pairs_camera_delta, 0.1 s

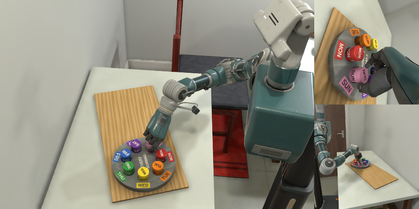R -18 146 1347, -41 61 68, -18 68 -71, 26, tips 15 18 124, 15 74 125, 6 45 64, -10 42 58, -22 41 53. Base. Camera 1110, 1 -72 -69

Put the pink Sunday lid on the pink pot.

position x=+0 y=+0 z=+0 grip=+3 thumb thumb_x=+0 thumb_y=-1 thumb_z=+0 index index_x=+0 index_y=+2 index_z=+0 middle middle_x=+0 middle_y=+0 middle_z=+2 ring ring_x=+0 ring_y=-1 ring_z=+1 little little_x=+1 little_y=-1 little_z=+1
